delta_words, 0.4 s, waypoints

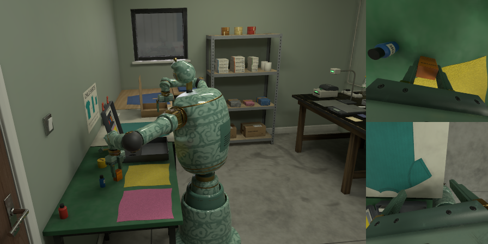R -149 594 2076, -4 99 13, 95 -1 32, 110. L -389 762 1395, 0 100 0, 50 0 86, 43. Base. Camera 803, -1 32 95, 100 3 0

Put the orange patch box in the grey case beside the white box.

R right 0 L right 3 up 72 away 20 tipaway 1 cw 3 tipleft 1 close 5 B500500500
